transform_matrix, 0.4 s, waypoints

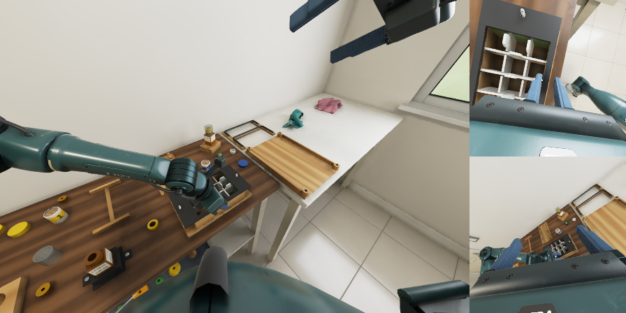R 401 -177 479, 70 50 -52, 32 -86 -40, 110. L 397 2 63, 22 -36 -90, -86 -51 -1, 24. Base. Camera 112 -9 501, 75 -8 -66, -11 -99 0
right matrix: 0.643 0.322 0.695 0.401 -0.108 -0.860 0.498 -0.177 0.758 -0.395 -0.518 0.479; gripper: 0.110
left matrix: 0.457 -0.861 0.223 0.397 -0.780 -0.509 -0.364 0.002 0.427 -0.008 -0.904 0.063; gripper: 0.024
base: 0.000 0.000 0.000

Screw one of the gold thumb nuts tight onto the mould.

right matrix: 0.643 0.322 0.695 0.402 -0.107 -0.860 0.498 -0.177 0.758 -0.395 -0.519 0.479
left matrix: 0.471 -0.851 0.230 0.390 -0.772 -0.524 -0.359 0.028 0.426 -0.008 -0.904 0.110; gripper: 0.042
